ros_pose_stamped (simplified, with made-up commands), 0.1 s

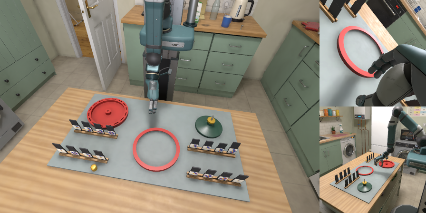R 464 38 912, 2 -6 -100, 99 14 1, 49, tips 15 15 124, 21 78 125, 4 79 125. Base. Camera 1002 129 1479, -69 -7 -72, -15 99 5
pose: {position: {x: 0.4640, y: 0.0377, z: 0.9122}, orientation: {x: 0.656, y: 0.754, z: -0.014, w: 0.026}}
gripper: {position: 0.0486}
thumb: {thumb_x: 0.0153, thumb_y: 0.0151, thumb_z: 0.1242}
index: {index_x: 0.0214, index_y: 0.0785, index_z: 0.1254}
middle: {middle_x: 0.0045, middle_y: 0.0789, middle_z: 0.1255}
base: {forward: 0.0000, left: 0.0000, turn_left: 0.000}

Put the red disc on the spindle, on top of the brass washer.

pose: {position: {x: 0.4656, y: -0.0245, z: 0.9071}, orientation: {x: 0.713, y: 0.700, z: -0.016, w: 0.025}}
gripper: {position: 0.0484}
thumb: {thumb_x: 0.0153, thumb_y: 0.0152, thumb_z: 0.1243}
index: {index_x: 0.0215, index_y: 0.0783, index_z: 0.1254}
middle: {middle_x: 0.0044, middle_y: 0.0788, middle_z: 0.1255}
base: {forward: 0.0002, left: 0.0000, turn_left: -0.001}
